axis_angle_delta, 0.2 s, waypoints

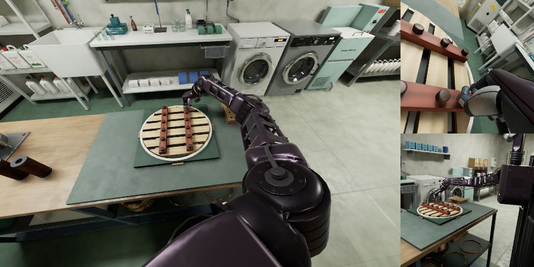R 605 -355 67, 1 0 -100, 90 44 1, 0, tips 29 54 85, 17 35 53, 5 34 53, -8 32 50, -19 32 46. Base. Head -38 52. Camera 108 -49 564, 49 -38 -78, -62 -78 0

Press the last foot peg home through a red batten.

position: -0.1 0.1 -1.3; rotation: 0.03 0.91 0.42 1.0; thumb: 0.0 0.0 0.0; middle: 0.0 0.0 0.2; ring: 0.0 0.0 0.0; little: 0.0 0.0 0.0
base: 0.1 0.0 0.0
head: 0.2 0.0
